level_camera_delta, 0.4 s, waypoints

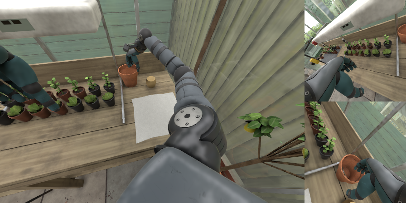R -119 360 584, 0 100 0, -74 0 67, 66, tips 15 6 124, 21 87 126, 4 88 126, -12 88 122, -27 88 109. L -238 165 147, 0 100 0, 85 0 -53, 66, tips 15 -6 124, 21 -87 126, 4 -88 125, -12 -88 122, -28 -94 107. Camera 530, 0 77 64, 100 0 0

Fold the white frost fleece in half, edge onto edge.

R576511446499425500493t500504500i500497500m500498500r500497500l500499500 L524560526503522498483t500491500i500504500m500503500r500503500l500506502
